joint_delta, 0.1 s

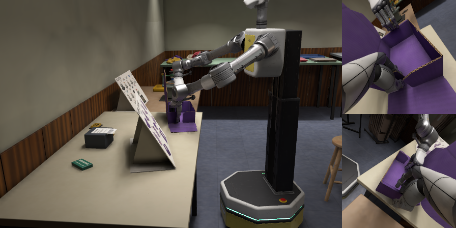R joints 44 55 -55 117 79 -60 -25, 536 -143 873, 1 -6 -100, 6 100 -5, 30, tips 15 27 134, 25 78 136, 6 69 132, -11 75 131. L joints 58 50 -82 105 73 -34 -10, 582 96 798, 1 -1 -100, -24 97 -1, 0, tips 17 -40 134, 24 -53 135, 6 -53 133, -11 -52 131. Torso joints 748. Base. Camera 695 1998 1385, -4 -96 -28, -100 5 -3

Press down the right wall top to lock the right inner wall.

R514508507502520483515527t498489500i500507499m500533507r500511500 L493495495488503505492500t504468486i496518491m499506497r500504498 T498 B500500500
